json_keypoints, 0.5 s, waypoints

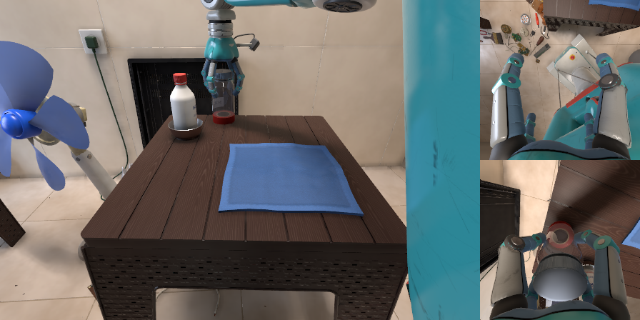R 605 -521 89, 1 -1 -100, -25 97 -1, 61, tips 0 -36 123, 37 0 123, 0 38 123, -37 0 123. L 289 -23 348, 0 0 -100, 0 -100 0, 126, tips 0 73 123, 73 0 123, 0 -73 123, -73 0 123. Camera 143 -67 259, 57 -64 -52, -75 -66 0
{"right": {"points": [604.7, -519.4, 208.6, 615.3, -559.8, 89.1, 595.4, -481.5, 88.2], "thumb": [0.0, -36.4, 123.0], "index": [36.8, 0.0, 122.9], "middle": [0.0, 37.8, 123.3], "ring": [-36.9, 0.0, 123.2]}, "left": {"points": [289.5, -22.8, 468.4, 289.3, -95.9, 348.4, 289.2, 50.2, 348.4], "thumb": [0.0, 72.7, 123.1], "index": [72.8, 0.0, 123.1], "middle": [0.0, -72.8, 123.1], "ring": [-72.8, 0.0, 123.1]}}

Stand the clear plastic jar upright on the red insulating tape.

{"right": {"points": [603.7, -518.7, 250.4, 620.7, -583.8, 131.1, 588.2, -456.1, 129.6], "thumb": [0.0, -62.7, 123.2], "index": [61.6, 0.0, 123.1], "middle": [0.0, 62.9, 123.6], "ring": [-61.7, 0.0, 123.3]}, "left": {"points": [289.2, -22.8, 468.5, 289.1, -95.9, 348.5, 289.0, 50.2, 348.5]}}
